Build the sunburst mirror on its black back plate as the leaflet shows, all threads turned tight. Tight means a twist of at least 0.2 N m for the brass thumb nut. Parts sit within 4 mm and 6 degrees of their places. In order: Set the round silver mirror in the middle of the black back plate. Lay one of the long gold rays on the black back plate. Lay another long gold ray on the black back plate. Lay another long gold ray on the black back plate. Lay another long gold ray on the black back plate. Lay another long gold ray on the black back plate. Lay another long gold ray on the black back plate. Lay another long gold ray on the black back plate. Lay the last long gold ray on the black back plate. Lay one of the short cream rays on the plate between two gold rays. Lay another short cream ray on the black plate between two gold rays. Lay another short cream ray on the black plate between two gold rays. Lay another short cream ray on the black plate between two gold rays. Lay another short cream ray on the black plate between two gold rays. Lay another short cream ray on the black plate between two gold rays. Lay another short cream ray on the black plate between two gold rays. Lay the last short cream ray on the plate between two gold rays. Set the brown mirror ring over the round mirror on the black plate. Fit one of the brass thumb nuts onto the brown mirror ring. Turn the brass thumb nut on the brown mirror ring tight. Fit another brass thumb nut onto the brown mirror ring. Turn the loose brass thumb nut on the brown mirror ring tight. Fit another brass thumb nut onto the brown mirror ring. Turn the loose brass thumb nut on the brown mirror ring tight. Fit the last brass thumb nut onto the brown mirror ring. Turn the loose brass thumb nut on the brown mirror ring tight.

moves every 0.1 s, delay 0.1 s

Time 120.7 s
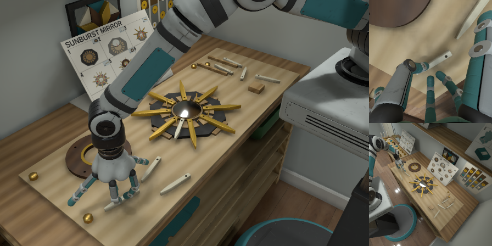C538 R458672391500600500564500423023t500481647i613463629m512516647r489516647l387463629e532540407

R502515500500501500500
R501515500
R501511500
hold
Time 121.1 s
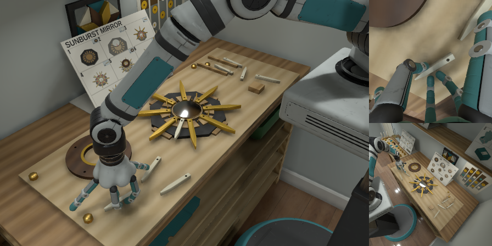C538 R458678391500600500563500423023t500481647i613463629m512516647r489516647l387463629e531544407

R501501500
R501499500
hold
Rt500503500m499498500r501498500
Rt500504500
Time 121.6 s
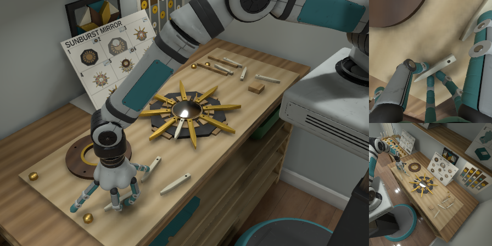C538 R458679391500600500563500423023t500481647i613463629m512516647r489516647l387463629e530545407

Rt500504500m499498500r501498500
Rt500504500m498498500r501498500
Rt500504499r501498500
Rt500504499r501498500
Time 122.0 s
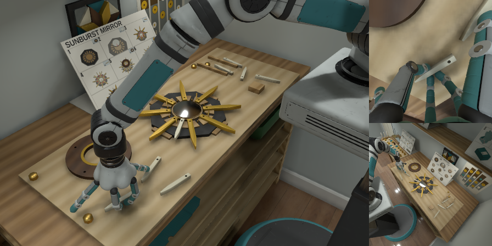C538 R458679391500600500563500423017t500486647i613463629m511514647r490514647l387463629e530545407

Rt500504499m499498500
hold
Rt500504499r501498500
hold
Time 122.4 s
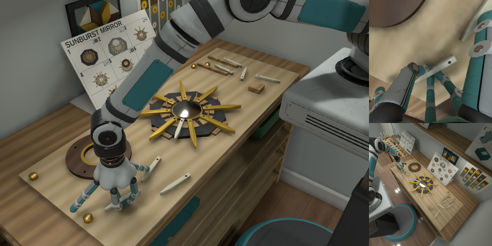C538 R458679391500600500563500423015t500487647i613463629m510514648r490514648l387463629e530545407

Rt500504499
hold
hold
R502489502
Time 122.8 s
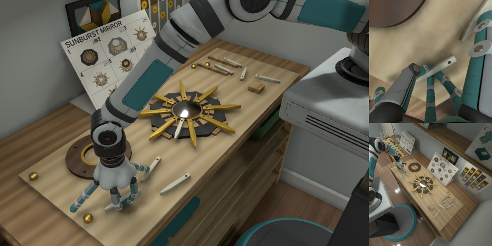C538 R458679391500600500563500423015t500488648i613463629m510514648r491514649l387463629e530545407

R503478506500501500500
R505471517500502500500
R508472529500502500500
R510477540500502500500
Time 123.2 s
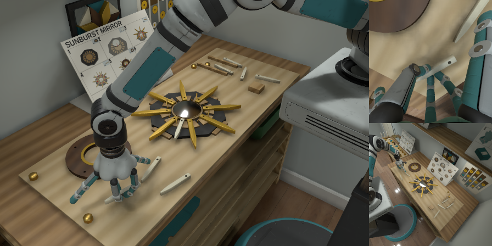C538 R459671395500600500562500422015t500488648i613463629m510514648r491514649l387463629e532538409

R511484545500502500500
R512489547500502500500
R512492548500502499500
R512495548500502499500
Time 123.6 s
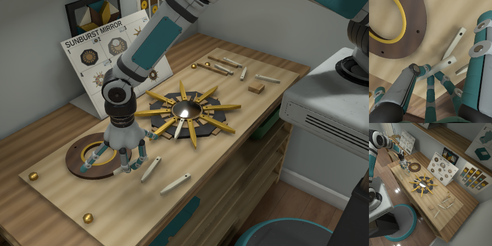C538 R463664414499600500560500420015t500488648i613463629m510514648r491514649l387463629e536529419

R512496548501502500500
R513498548501503500500
R512498548
R513499549500502500500
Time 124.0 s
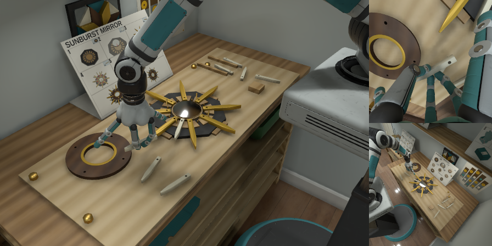C538 R468662435500600500557500418015t500488648i613463629m510514648r491514649l387463629e538525430

R513499549500503500500
R513499548
R512499548501502500500
R512500546501502500500
